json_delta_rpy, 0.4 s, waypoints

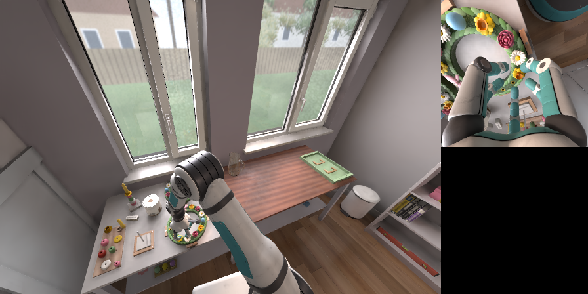R 473 261 98, 0 0 -100, -27 96 0, 44, tips 0 -30 147, 28 -9 146, 18 24 147, -17 24 146, -28 -9 146. Camera 27 167 964, 79 -22 -57, -26 -96 0

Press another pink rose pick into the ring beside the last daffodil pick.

{"arm": {"position": {"x": 15.8, "y": -164.4, "z": 7.7}, "rotation": {"roll": -0.2, "pitch": 0.3, "yaw": -22.1}, "grip": 0.27, "thumb": {"thumb_x": 0.0, "thumb_y": -0.3, "thumb_z": 0.4}, "index": {"index_x": 0.5, "index_y": -0.6, "index_z": 0.0}, "middle": {"middle_x": -0.3, "middle_y": 0.3, "middle_z": 0.4}, "ring": {"ring_x": -0.7, "ring_y": -0.1, "ring_z": -0.2}, "little": {"little_x": -0.2, "little_y": 0.1, "little_z": 0.3}}}
